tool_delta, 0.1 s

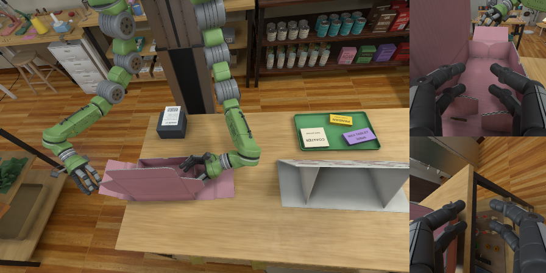R -563 761 299, 53 54 -65, -71 71 1, 34, tips 18 -25 147, 18 25 146, -18 26 146, -18 -25 147. L -180 740 326, -96 24 -14, -13 4 99, 35, tips 18 25 147, 18 -26 146, -18 -26 147, -18 26 146. Base. Camera 829, -12 83 55, 99 14 0

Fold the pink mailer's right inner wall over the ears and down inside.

R489485513502500501513t500491500i500509500m500508500r500491500 L493502503499500497501i500500500m500507499r500501500 B500500500
